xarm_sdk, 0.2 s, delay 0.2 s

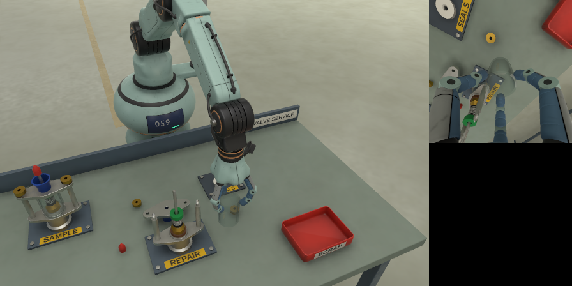R 612 20 937, 0 0 -100, 100 -2 0, 53, tips 0 -35 146, 30 17 146, -30 17 146. Base. Camera 1126 -243 1566, -73 31 -61, 40 92 0
arm.set_servo_cartesian([611.8, 19.9, 936.9, 179.7, 0.0, 88.9])
arm.set_gripper_position(318)
arm.move_thumb(0.0, -34.6, 146.0)
arm.move_index(30.3, 17.4, 146.1)
arm.move_middle(-29.6, 16.9, 146.1)
base.move(0.0, 0.0, 0.0)

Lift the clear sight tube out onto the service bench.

arm.set_servo_cartesian([612.7, 23.5, 889.4, 179.5, -0.1, 88.9])
arm.set_gripper_position(229)
arm.move_thumb(0.0, -26.9, 143.8)
arm.move_index(19.5, 11.3, 142.5)
arm.move_middle(-19.6, 9.9, 143.1)
